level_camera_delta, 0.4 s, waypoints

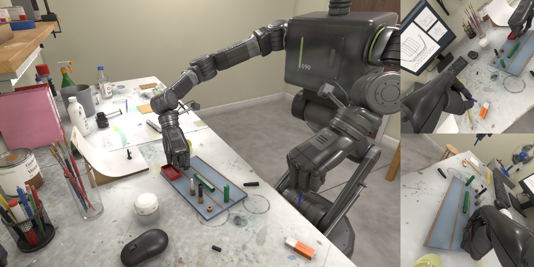R -77 490 664, 0 100 0, 36 0 -93, 2, tips 17 34 106, 19 57 108, 6 44 65, -10 41 58, -21 41 52. L 193 349 387, 0 100 0, 97 0 25, 0, tips 15 -35 125, 16 -53 126, 7 -44 68, -10 -41 61, -22 -40 55. Base. Camera 511, -2 48 88, 100 4 0

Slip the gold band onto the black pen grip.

R503436493500502500498t500502499i501496498m500500503r500500502l500500502 L500500500500500500500t501493498i501505499m500500500r500500500l500500500 B500500500
